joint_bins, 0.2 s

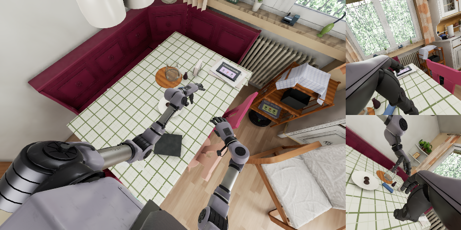R joints 7 1 78 -116 54 97, 526 -48 573, 33 34 -88, 48 74 47, 52, tips 15 14 125, 24 80 126, 5 81 126, -14 81 122, -35 81 109. L joints 16 -5 84 23 -44 -12, 637 149 588, 33 -36 -87, -92 8 -38, 96, tips 15 12 123, 26 -105 124, 5 -106 125, -16 -106 122, -40 -102 103. Torso joints 669. Base. Head 37 69. Camera 205 33 1301, 29 22 -93, 60 -80 0

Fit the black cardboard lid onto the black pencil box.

138 134 126 124 160 138 138 128 128 128 128 128 128 128 128 128 128 128 128 128 128 128 139 125 118 142 118 93 255 128 128 128 128 128 128 128 128 128 128 128 128 128 128 128 128 128 128 128 128 128
